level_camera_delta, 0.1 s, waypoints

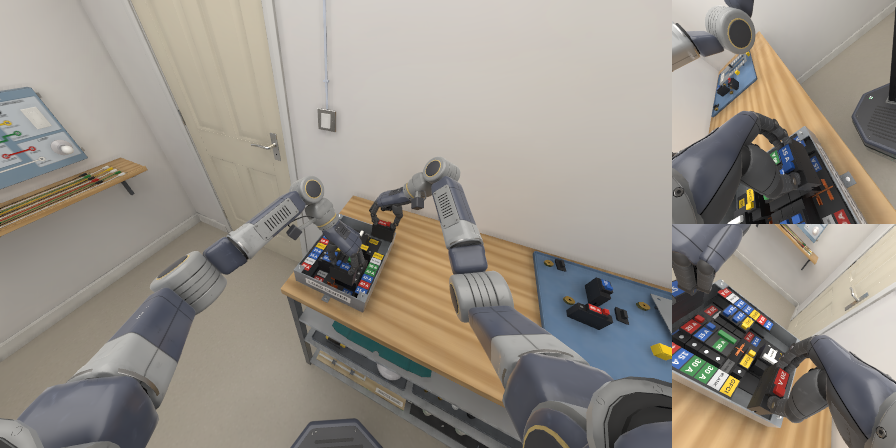R 159 501 542, 0 100 0, -89 0 46, 40, tips 15 18 124, 24 72 126, 7 72 125, -10 43 56, -22 42 51. L 22 520 384, 0 100 -1, -89 0 46, 39, tips 15 -18 125, 24 -72 125, 7 -72 126, -10 -43 56, -22 -42 51. Base. Head -3 43. Camera 672, 0 68 73, 100 0 0

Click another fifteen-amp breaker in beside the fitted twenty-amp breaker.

R500500501500499500484t503534490i499484496m499483494r499500500l500499500 L500550500500500500484t503468491i498516496m499515494r500500500l501500501 B500500500
